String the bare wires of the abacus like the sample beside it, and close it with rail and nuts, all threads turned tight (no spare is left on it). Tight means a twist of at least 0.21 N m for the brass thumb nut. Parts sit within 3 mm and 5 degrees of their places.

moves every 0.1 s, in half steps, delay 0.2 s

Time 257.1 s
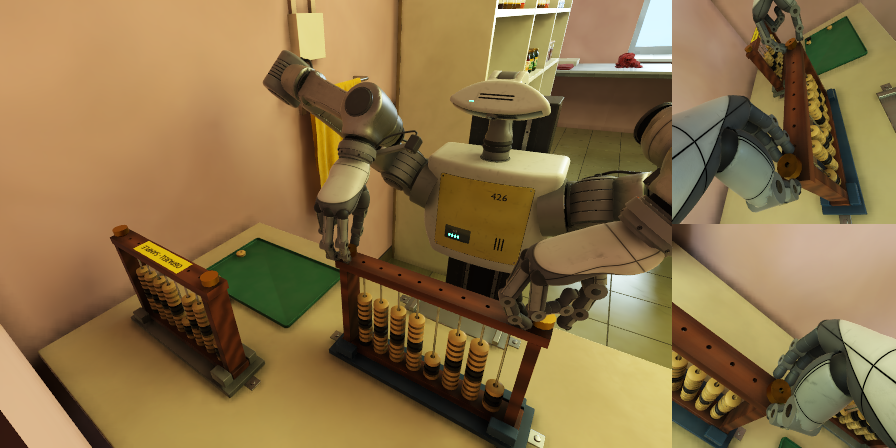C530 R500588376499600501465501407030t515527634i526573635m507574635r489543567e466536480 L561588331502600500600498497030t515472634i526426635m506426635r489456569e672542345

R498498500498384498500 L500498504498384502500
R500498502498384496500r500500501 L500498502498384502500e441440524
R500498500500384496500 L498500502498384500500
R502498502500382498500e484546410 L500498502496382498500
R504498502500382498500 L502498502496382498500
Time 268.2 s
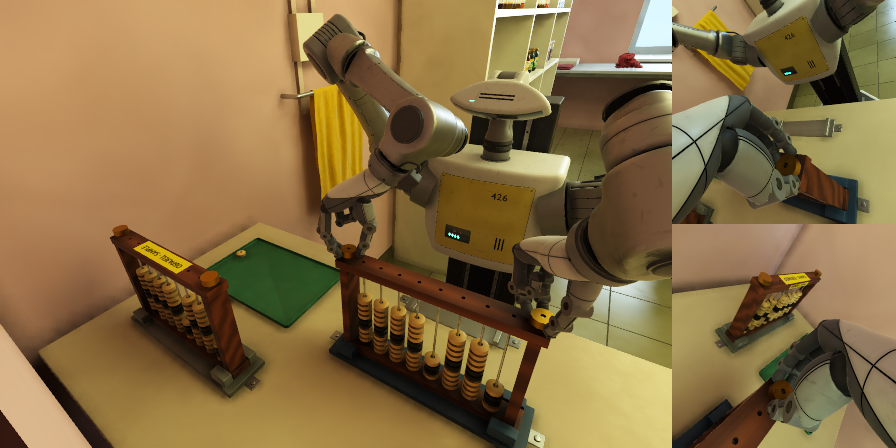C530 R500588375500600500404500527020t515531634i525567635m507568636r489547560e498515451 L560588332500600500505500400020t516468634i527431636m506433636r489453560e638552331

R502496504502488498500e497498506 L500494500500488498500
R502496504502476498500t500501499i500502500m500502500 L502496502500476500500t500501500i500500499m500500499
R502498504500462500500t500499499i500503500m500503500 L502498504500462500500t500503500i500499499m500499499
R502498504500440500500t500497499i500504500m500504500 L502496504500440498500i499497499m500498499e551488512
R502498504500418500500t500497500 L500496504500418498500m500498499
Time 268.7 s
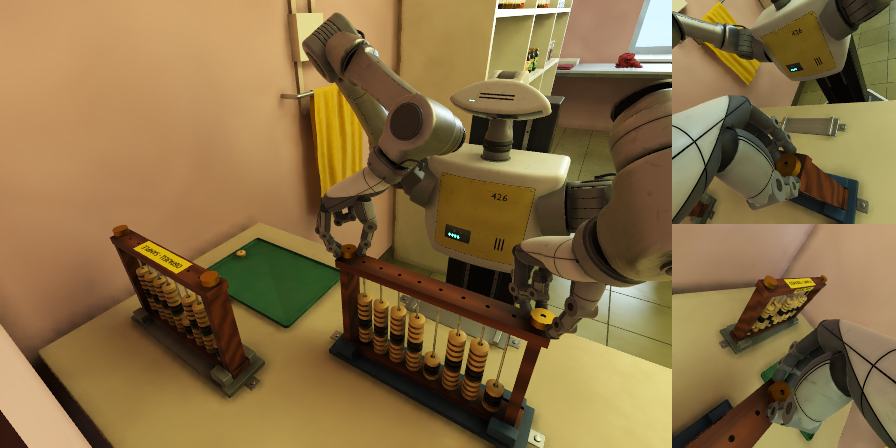C530 R499588375500600500401500514025t515528634i525568635m507570635r489547560e496515455 L561588331500600500518500402025t515469633i527428636m506429636r489453560e643551331

R500498504500400498500t500499500i500502500m500502500r500499503 L499496506500400500500t500499500i500498500e587478530
R502500504498390498500t500501500i500502500r500499505 L499498506500390502500t500499500
R500500504498386498500r500499506e412562583 L500496504500384502500r500501502e590472546
R500500504498384498500r500499506 L500496504502382502500t500501500i499500500m500499500r500502506
R500498504498384498500r500498505 L499498506502384502500t500502501r500503507e557464551
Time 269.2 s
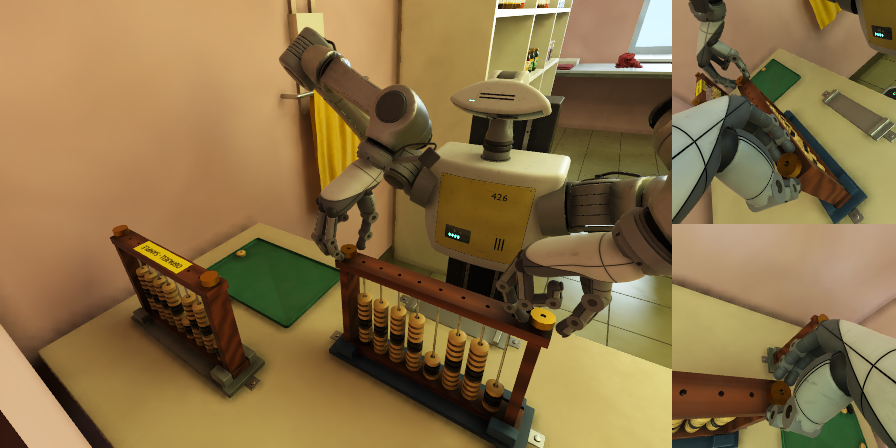C530 R500588375500600501421500439031t515526634i525573635m507574636r489546564e477524472 L561588331501600499583499444029t515471633i527425635m506426635r489453560e664545339

R498498504498386498500r500498504 L499498506500388502500r500502507
R498498504498388498500 L499498506500388502500m501500500r500501505
R498498502498390498500e463548506 L500498504500386502500i500501500
R498498500498388498500r500500501 L500500502498386500500r500500502
R500498500500386498500 L500498502498384500500e432434529
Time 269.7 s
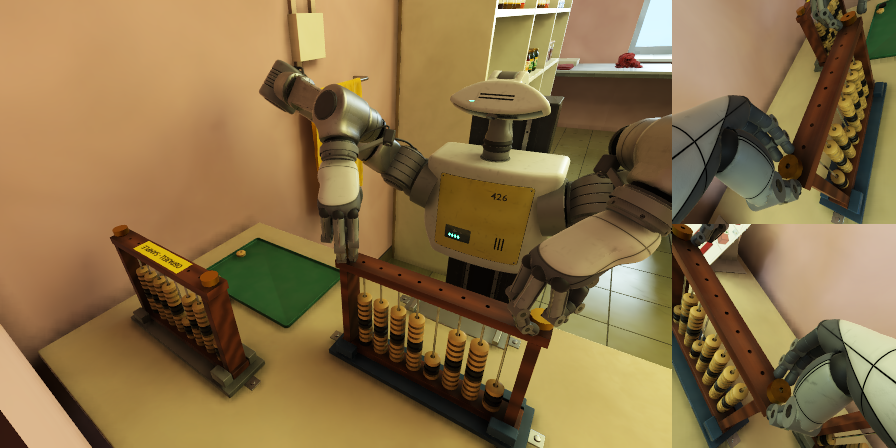C530 R500588376499600501499501400031t515527634i525573635m507574636r489544571e465537483 L561588332501600500595499530031t515473634i526425635m506425635r489456569e673538349

R500500502500382498500 L498498502498382500500
R502498502500382496500e482550405 L498498502498382500500e391426540
R504498502502382496500 L500498502498380500500
R504498500502382498500e507538382 L502496500498380498500e370440548
R504498500502382498500 L504496500498382498500
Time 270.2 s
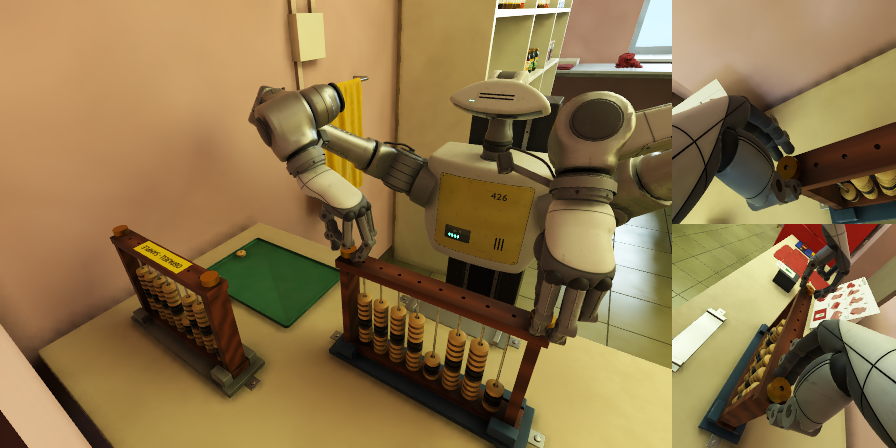C530 R499588376499600499589500455031t515527634i525574635m507574636r489544571e458551466 L560588332500600501515499599031t515473634i526426635m507425635r489456571e651519359

R504498500502384498500e531526381 L502498502498384498500
R504498500502414498500 L502498502498414498500
R506498501502458500500 L502498504498458496500
hold
L504496504
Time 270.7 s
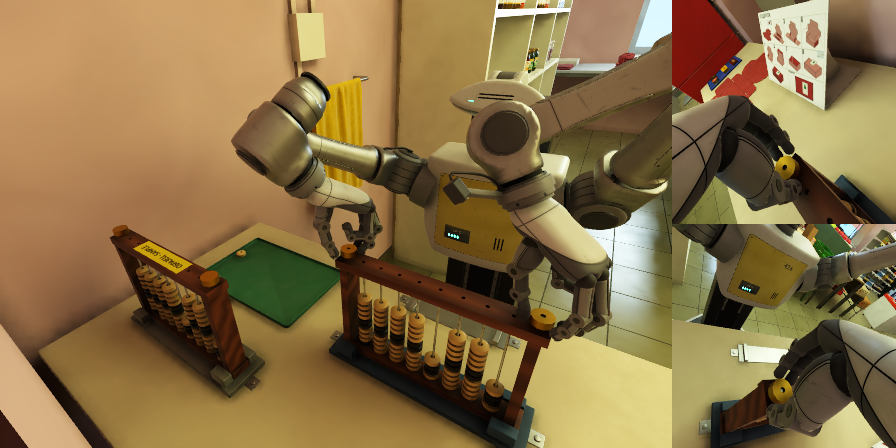C530 R499588376501600499593500537031t515527634i525574635m507574636r489544571e462556445 L560588331499600500436499577031t515473634i526426635m507425635r489456571e629513366

R502498502
hold
Rt500502500i500499500m500497499 Lt500497500i500502500m500502500
R502500502500502500500t501504501i500497501m500494500 L502500500t501495500i500505500m500505500
R504500502t501504500 L504502502500502502500t501495500
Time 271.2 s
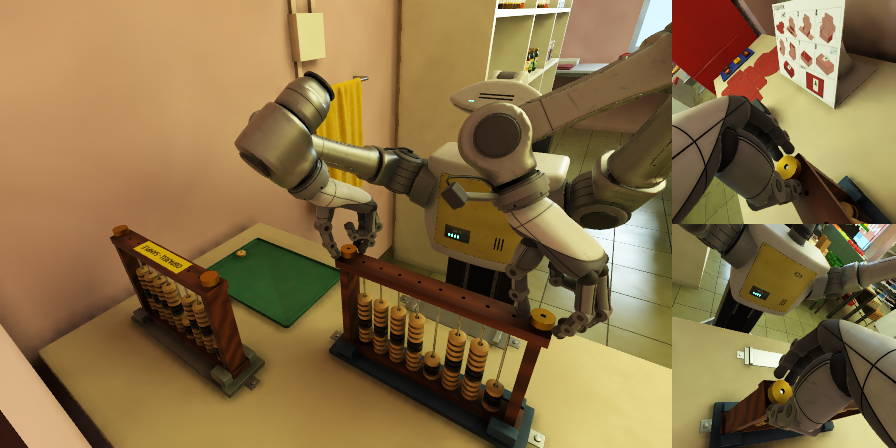C530 R499588376500600500591500542031t515527634i525574635m507574636r489544571e463557444 L560588332501600500432500573031t515473634i526426635m507426635r489456571e627512367

R502500502500504500500t501504500i500496500m500498500 Lt500498500i500505500m500505500
R502500500500506500500t501505500i500493500m500501500 L502500500500504500500t500501500i500502500m500501500
R502500500500508500500t500499500 L500500500500508500500t501494498i499503499m500502499
R502500500500514500500t500501500i500499500m500498500 L500500502500516500500t501486496i499505498m499505498r500500497
R502498500500528500500t501508498i500497498m500495498r500500499 L502498500500528500500t501484496i499506498m499506498e521502494
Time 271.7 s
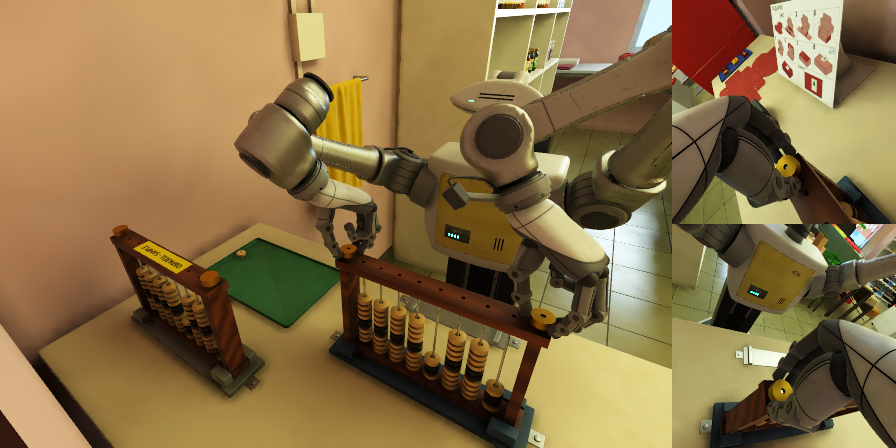C530 R500588376500600500592500539023t515531634i525569636m507571636r489544571e462557444 L560588332500600500433500574024t515470635i526431636m507430636r489456571e628513367

R500498500500544500500t501515496i499495497m499493497r500500497 L502498500500544500500t501488497i499505499r500500497
R500498502500566500500t501514496i499494498e483486561 L502498500500566500500t501488497i499505499r500500497
R502498502500586500500t501514496i499493498m499492497r500500497 L504498500500586502500t501486496m501506497r500500497
R502498500498604500500t501514496i498491498m500491497r500500497e485470601 L504498500500602502500t501484495i499506498m501507497r500500497
R502498500498612500500t501515495i498491497r500500497 L502498500500612502500t501483495i499507498r500499497
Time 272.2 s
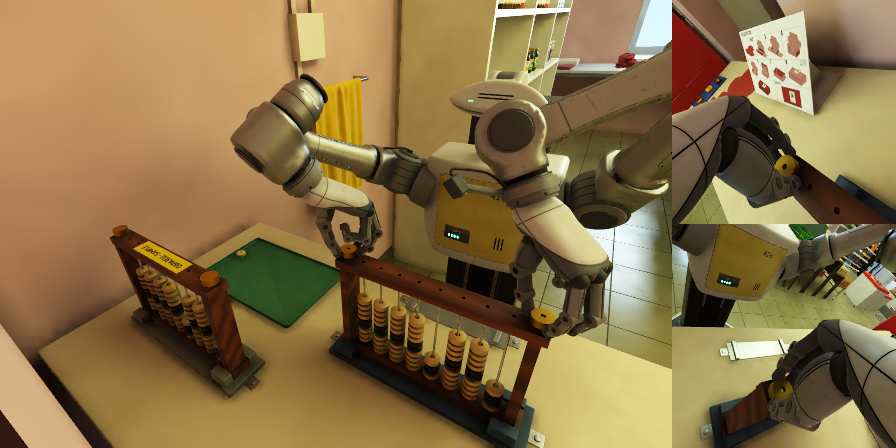C530 R499588376500600501600500509020t516533634i526568635m507571635r489544569e460555452 L560588332501600500460500592021t515468634i525432635m506431635r489456567e636514364

R500498500498616500500t501516495m500491497r500500497 L502498500502616502500t501483495i499506498r500499497e613566456
R500498500498616500500t501516495r500501497 L502498498502616502500t501484495r500499497
R500496500498614502500t501516495r500501497e528446572 L502498498500614502500t501483495
R500498500498612502500t501516496r500501497 L502498498500612502500t501484495r500499498
R498498500498610502500t501516495 L502498496502610502500t501484495
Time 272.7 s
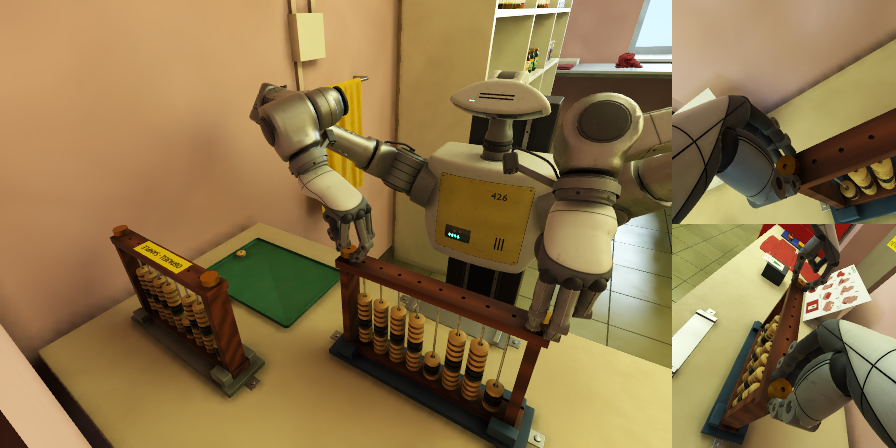C530 R500588376500600501564501423020t516533634i526568635m507570635r489544564e459546477 L560588332501600500553499585020t516468634i526432635m507431635r489455562e663528354

R498498500498610500500t501516495r500501498e540448500 L500498496502610502500t500484495i499507498r500498499
R498498500498610500500t501516495 L500498496502610502500t500484495e491550457
R498498500498612502500t501516495r500501499 L500498496502610500500t500484495
R498498500500614502500t501516495 L500498496502612500500t500484496
R498498500500614502500t501517495e579434420 L498498498502616500500t500485496m499508497e421530449
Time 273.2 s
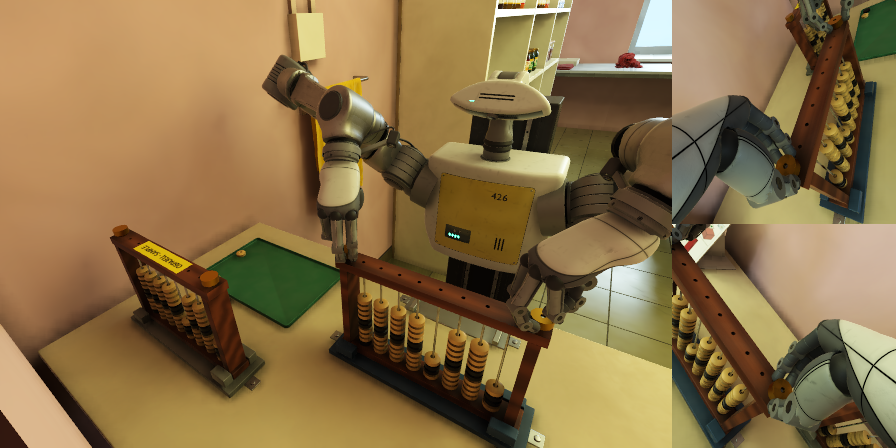C530 R500588376501600501472501404020t516533634i526568635m507570635r489546561e469532482 L561588332501600499600499504020t516467634i526432635m507431635r489453560e672542346

R498496500502616502500t501517495 L498498498502616500500t500486496i498508498
R498496502502616500500t501517495i499493498m500493497e597448408 L498498500502616498500t500486496e390524458
R498498502502616500500t501518495 L498498500502616498500t500486496i498509497
R500496504502612502500t501518495 L498498502502612498500t500487496i498510497e384518475
R502496502502576502500t501518495 L498498502502576498500t499487496
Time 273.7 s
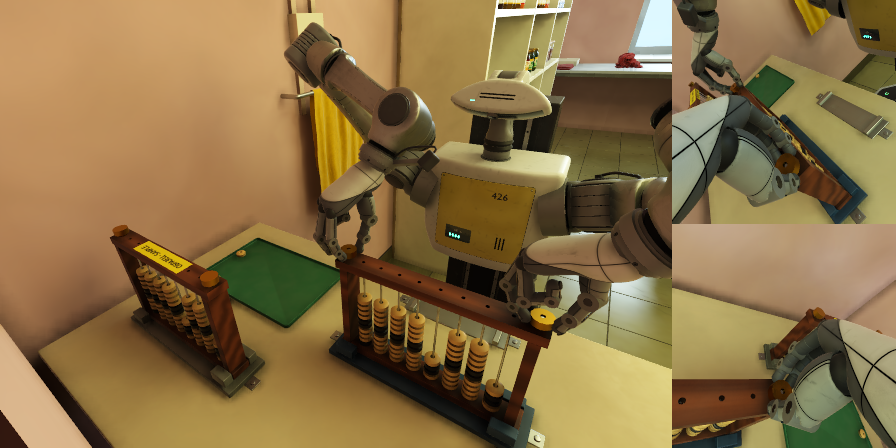C530 R500588375501600500401501483020t515531634i525566635m507569635r489546560e493515459 L561588331500600499548499412020t516466634i526430636m506430635r489453560e648551332

Rt501519494 L498496502500534498500t499487496
R502496504500506500500t501519494 Lt499487496
Rt501518494 Lt499487496
Rt501518494 Lt499487496
Rt501514496i499495498m499494498 Lt499489497i498508498m500508497
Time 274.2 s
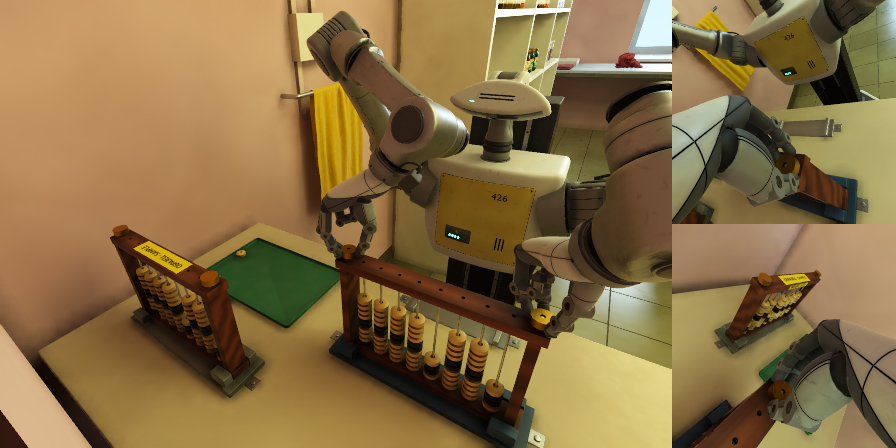C530 R500588375499600500404499527020t515532634i526566635m507569635r489546560e500514451 L561588331500600500505500400020t516466634i526431635m506430635r489453560e639552331

Rt500505499i500498499m500498499 L500498502500498498500t500496499i499503499m500503499
R500498502500498498500t500499500i499500500m501500500 L500498502500496498500t500501500i500499500m500499500
R500496504500494498500i500501500m501500500 L500496502500494500500
R500494504500488500500t500499500m500501500 L500494502500488500500t500501500m500499500
R500496504500476500500i500501500 L500494504500476500500i500499500
R500498504500462500500t500498500i500502500m500503500 L500496504500462500500t500503500i500498500m500498500
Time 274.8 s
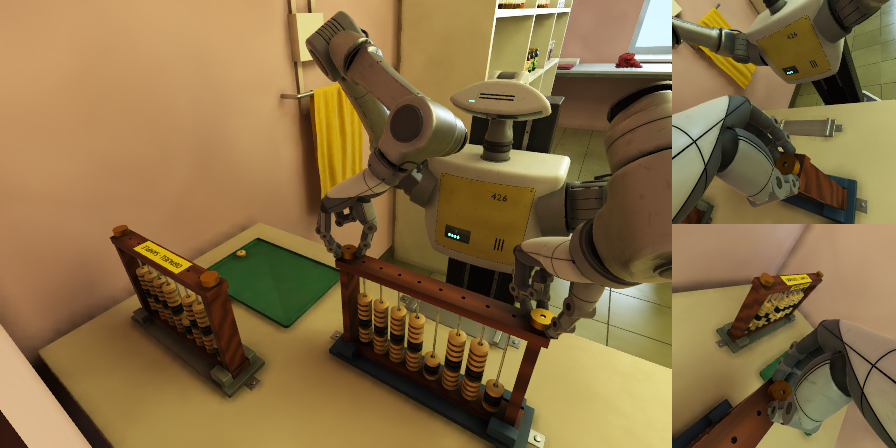C530 R500588375500600500403500523024t515529634i526568635m508570636r489546560e499514452 L561588331500600500510500401024t516467634i526428636m506427636r489453560e640552331

R500498504500440500500t500497500i500503500m500503500e457510542 L500498504498440500500i500497500m500497500
R500498504500420500500t500497500 L500498504500420500500m500498500
R502498504498402498500 L502496504500402500500t500502500i500499500m500501500r500501503e589480528
R500500504498390498500t500500499i500502500r500499503 L500496504500390502500t500502500i499501500m501501500r500501505
R499500506498384498500t500501500i500503500r500499506e408562584 L500498504498384502500r500501506e591470546
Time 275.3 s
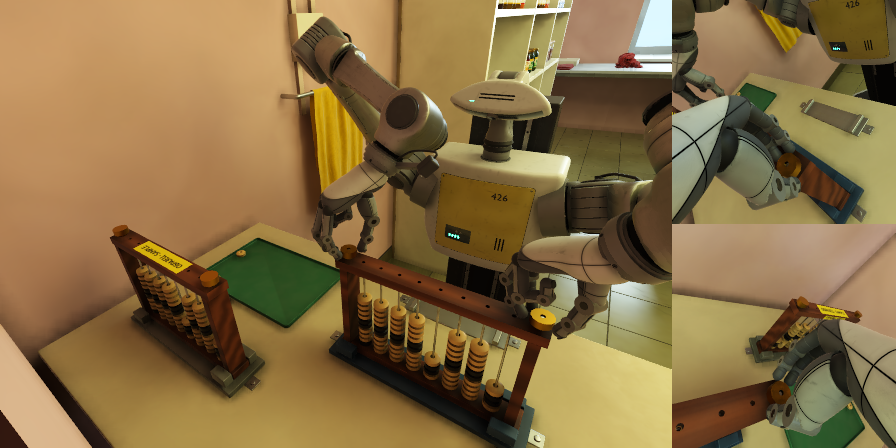C530 R500588375500600501403500475030t515526634i526571635m507574635r489546560e491515461 L561588331501600500555500417029t515470634i526425636m506425636r489453560e650550333

R497500506498384498500r500499506 L500498504498384502500r500501506
R500498504498384498500m499500500r500499506 L502496504498386502500r500501505
R498498504498386498500r500499505e442564550 L500498504500388502500r500502504e537464544
R498500502498388498500r500499504 L500500504500388502500
R498498502498390498500 L500498504498390502500
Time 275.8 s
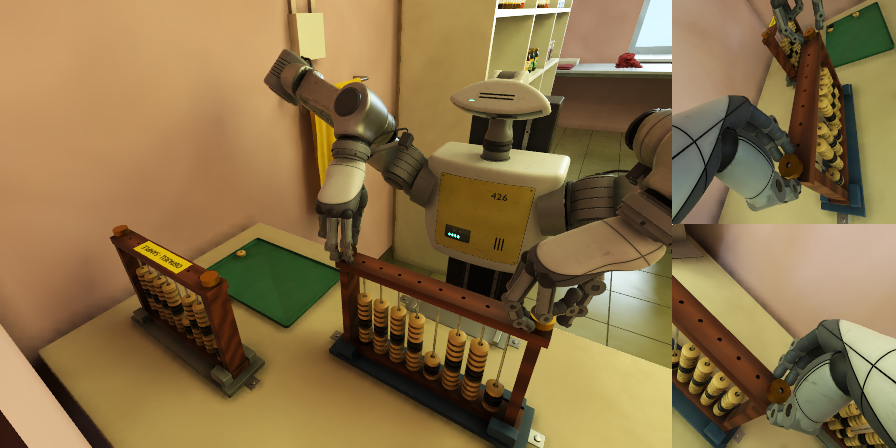C530 R500588376500600501470501404031t515527634i526574635m507574636r489544568e470530480 L561588331502600500600498502030t515472634i525426636m507426636r489455569e671543344

R500498502498388498500 L500498504496388502500r500500501
R500498500498386498500 L500498502496384500500e437438525
R500500500500384496500e474550427 L500498502498384500500
R502498502500382496500 L500498502498384500500
R504498502502382498500e494544391 L502498500498382498500e379432539
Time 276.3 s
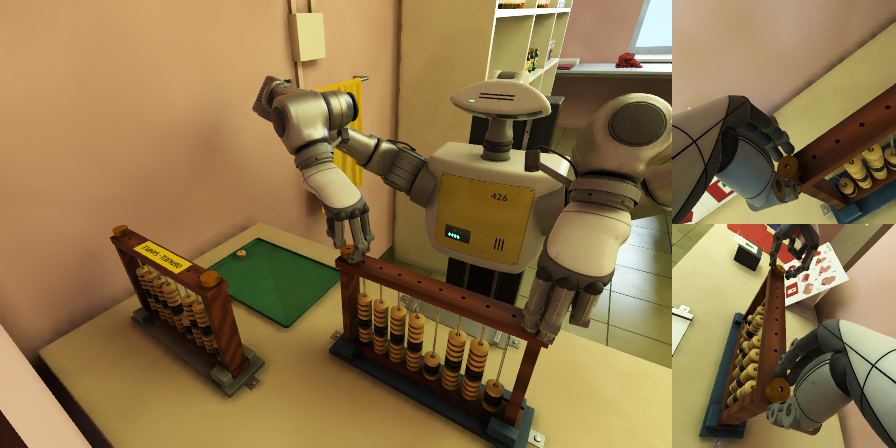C530 R499588376499600500563501423031t515527634i526574635m506574636r489544571e460544480 L561588332500600501552499585030t515472634i525426636m507426636r489456571e667532351

R504498500502382498500 L502498500498382496500
R504498500502382498500e520532377 L502496502498382496500e368450546
R504500500502384498500 L502498502498384496500
R504498500502416500500 L502496502496416496500t500501501
R504498500502460500500 L502498502498460498500
